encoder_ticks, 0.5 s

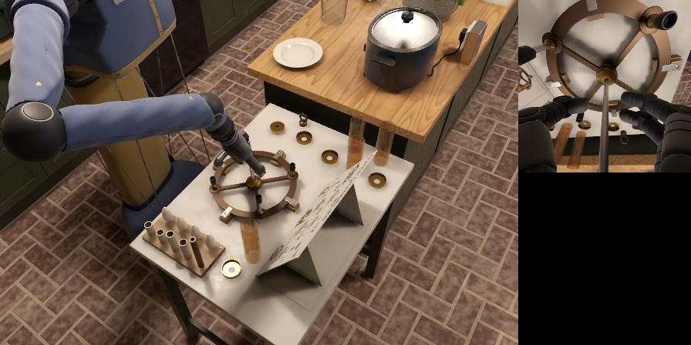R joints 94 51 -121 122 -44 -12 -5, 634 -178 125, 15 32 -94, -93 38 -2, 47, tips 0 -35 159, 15 34 160, -15 34 161. Torso joints 836. Base. Camera 1180 -1000 1255, -34 54 -77, 88 46 -7
3114,2629,676,3434,1548,1907,1990,47,0,-35,159,15,34,160,-15,34,161,836,0,0,2048

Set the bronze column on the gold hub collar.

3214,2709,655,3432,1426,1995,1945,47,0,-35,159,15,34,160,-15,35,160,837,0,0,2048
